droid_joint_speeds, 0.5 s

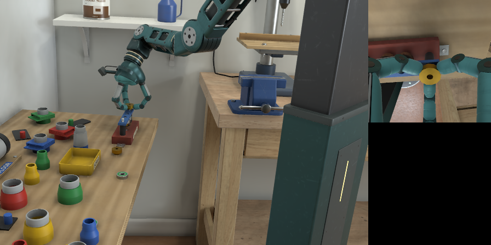R joints 5 33 56 39 -96 79, 549 26 70, 2 0 -100, 13 -99 1, 24, tips 0 -20 135, 18 10 136, -18 10 135. Torso joints 774. Base. Camera -500 880 501, 65 -69 -33, -72 -70 6

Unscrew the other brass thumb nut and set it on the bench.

[-0.21, 0.53, -1.02, -0.98, -0.35, -2.07, 0.94, 0.000, 0.000, 0.000, 0.000, 0.000, 0.000, 0.000, 0.000, 0.000, 0.000, 0.000, 0.000, 0.000]
